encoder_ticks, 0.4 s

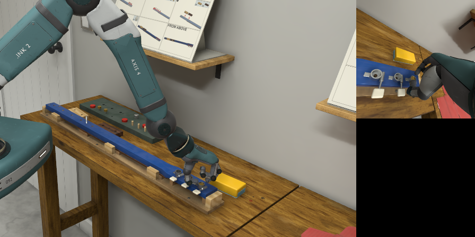R joints -30 38 118 -17 0, 527 283 930, 6 4 -100, 87 49 7, 11, tips 18 28 107, 18 62 108, 7 45 63. Torso joints 709. Base. Camera 682 -700 1547, -21 89 -39, 97 25 5
1711,2478,3389,1859,2052,11,18,28,107,18,62,108,7,45,63,709,0,0,2048

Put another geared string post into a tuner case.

1706,2466,3395,1865,2051,13,18,28,106,17,66,108,7,44,72,709,0,0,2048
